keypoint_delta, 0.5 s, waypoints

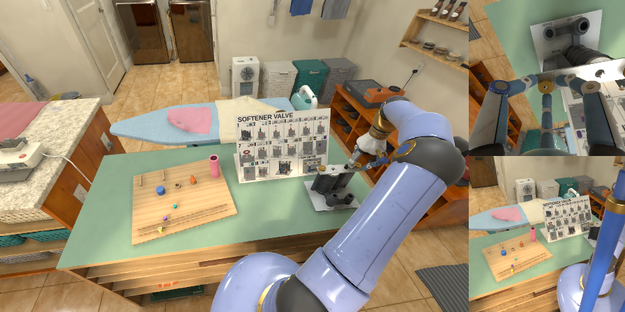R 480 589 526, -1 100 0, -82 -1 57, 34, tips 0 -25 147, 21 13 146, -21 13 147. Base. Camera 750, 0 72 70, 100 0 0

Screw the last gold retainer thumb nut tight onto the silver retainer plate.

R500500500506500562495500439t500499500i502500500m500500500 B500500500
